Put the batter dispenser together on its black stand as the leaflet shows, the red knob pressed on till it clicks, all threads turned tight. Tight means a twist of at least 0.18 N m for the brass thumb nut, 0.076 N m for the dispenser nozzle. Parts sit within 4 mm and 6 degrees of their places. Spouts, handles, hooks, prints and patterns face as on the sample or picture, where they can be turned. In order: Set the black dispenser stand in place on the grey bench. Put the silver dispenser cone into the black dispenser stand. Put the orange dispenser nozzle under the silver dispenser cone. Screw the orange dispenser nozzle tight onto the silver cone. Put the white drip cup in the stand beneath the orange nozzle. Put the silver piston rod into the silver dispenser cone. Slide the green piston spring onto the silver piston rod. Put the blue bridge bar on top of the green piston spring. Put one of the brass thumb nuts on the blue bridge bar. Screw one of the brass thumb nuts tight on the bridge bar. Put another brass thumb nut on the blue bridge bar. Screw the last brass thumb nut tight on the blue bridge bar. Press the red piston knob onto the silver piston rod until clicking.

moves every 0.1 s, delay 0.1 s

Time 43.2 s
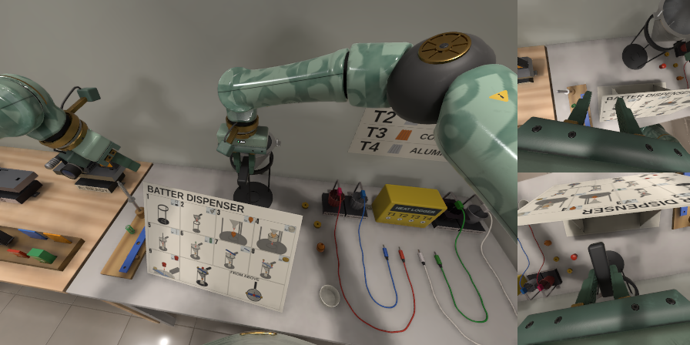C547 R493602344499600499401500511023e552526307 L424589338521590537587500450044e371546259 E500547

hold
hold
R500497500
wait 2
R500501499
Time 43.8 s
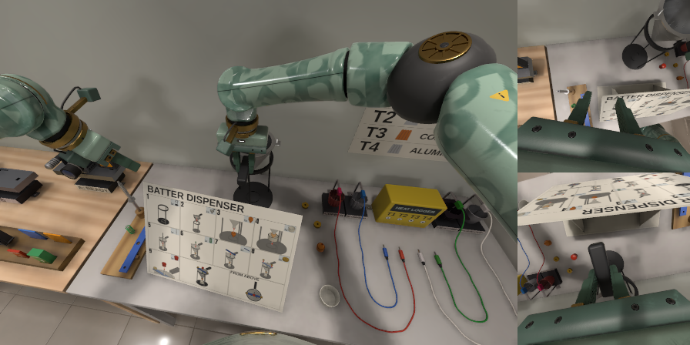C547 R493602344499600499401500511023e552526307 L424589338521590537587500450044e371546259 E500547

R500509498
R500518498
R501520499
R500519499
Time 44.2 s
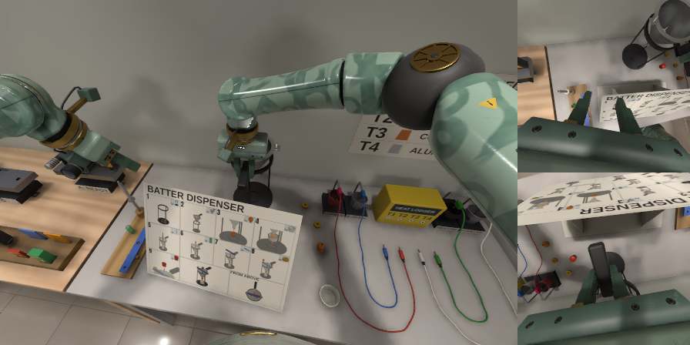C547 R493609343500600499401500511023e552530307 L424589338521590537587500450044e371546259 E500547

R500517499
R501516499
R501512501
R501508501501500499523
